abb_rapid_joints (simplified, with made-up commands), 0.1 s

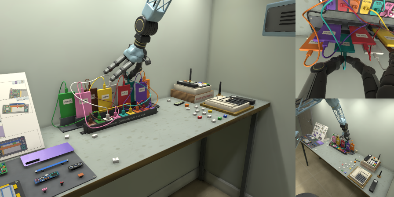R joints -40 62 1 81 4 10 -90, 736 589 1015, 33 31 -89, -61 79 5, 1, tips 0 -12 175, 30 124 157, 0 12 178, -30 127 154. Torso joints 769. Base. Camera -398 589 1231, 95 -9 -29, -9 -100 0
MoveAbsJ [-40.3,61.9,0.6,81.4,4.0,9.8,-90.4], v10, fine, tool0;
g_MoveTo 0.8;
Set_thumb [0.0,-12.4,175.1];
Set_index [30.3,124.5,156.6];
Set_middle [0.0,11.7,177.8];
Set_ring [-30.3,127.5,154.3];
Set_torso [768.7];
Set_base [0.0,0.0,0.0];

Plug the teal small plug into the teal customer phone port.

MoveAbsJ [-40.3,62.0,0.6,81.3,4.0,9.7,-90.3], v10, fine, tool0;
g_MoveTo 9.1;
Set_thumb [0.0,-17.1,173.2];
Set_index [30.3,124.5,156.5];
Set_middle [0.0,16.0,177.1];
Set_ring [-30.3,128.9,152.9];
